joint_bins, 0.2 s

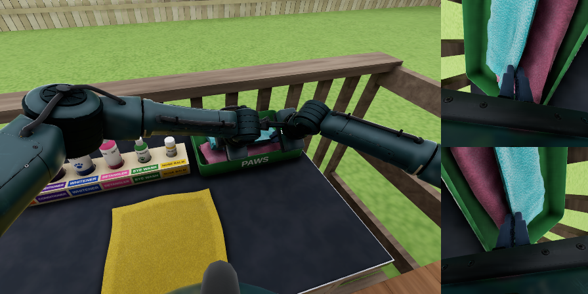R joints 68 39 -77 87 49 -57 -50, 632 -170 52, 60 15 -78, 76 20 62, 4. L joints 89 0 -109 72 55 -73 8, 595 -19 53, 59 16 -79, -76 -20 -61, 4. Torso joints 347. Base. Head 0 42. Camera 113 0 482, 74 0 -67, 0 -100 0

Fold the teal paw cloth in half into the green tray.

129 127 128 127 129 125 128 45 128 128 129 128 129 127 128 45 128 128 128 128 128 128
